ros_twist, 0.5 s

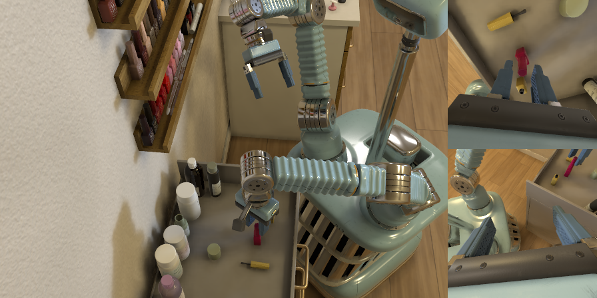R 284 -171 225, 15 73 -67, 99 -10 12, 94. L 537 67 85, 1 0 -100, 23 -97 0, 32. Camera 891 519 1101, -33 -54 -78, -80 59 -7

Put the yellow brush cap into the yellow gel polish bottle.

right_twist: {linear: {x: 0.000, y: 0.000, z: 0.000}, angular: {x: 0.00, y: 0.00, z: 0.00}}
right_gripper: {position: 0.094}
left_twist: {linear: {x: 0.003, y: 0.019, z: 0.052}, angular: {x: -0.14, y: -0.07, z: 1.06}}
left_gripper: {position: 0.032}
